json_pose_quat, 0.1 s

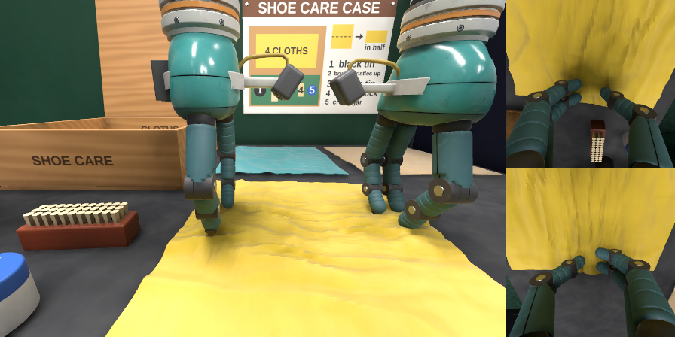R 375 -152 23, 2 0 -100, 100 1 2, 15, tips 0 -17 145, 12 15 147, -12 16 147. L 374 40 27, 2 0 -100, -100 -3 -2, 27, tips 0 23 146, 12 -21 147, -12 -21 147. Base. Head 0 17. Camera 182 0 125, 96 0 -29, 0 -100 0
{"right": {"position": [0.375, -0.152, 0.023], "rotation": [0.005, 0.702, 0.712, 0.008], "gripper": 0.015, "thumb": [0.000, -0.017, 0.145], "index": [0.012, 0.015, 0.147], "middle": [-0.012, 0.016, 0.147]}, "left": {"position": [0.374, 0.040, 0.027], "rotation": [0.007, -0.718, 0.696, -0.009], "gripper": 0.027, "thumb": [0.000, 0.023, 0.146], "index": [0.012, -0.021, 0.147], "middle": [-0.012, -0.021, 0.147]}, "base": [0.000, 0.000, 0.000], "head": [0.000, 0.299]}

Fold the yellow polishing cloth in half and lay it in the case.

{"right": {"position": [0.371, -0.152, 0.023], "rotation": [0.004, 0.706, 0.708, 0.008], "gripper": 0.021, "thumb": [0.000, -0.021, 0.146], "index": [0.012, 0.020, 0.147], "middle": [-0.012, 0.020, 0.147]}, "left": {"rotation": [0.007, -0.713, 0.701, -0.009], "gripper": 0.030, "thumb": [0.000, 0.025, 0.145], "index": [0.012, -0.024, 0.147], "middle": [-0.012, -0.024, 0.147]}, "head": [0.002, 0.297]}
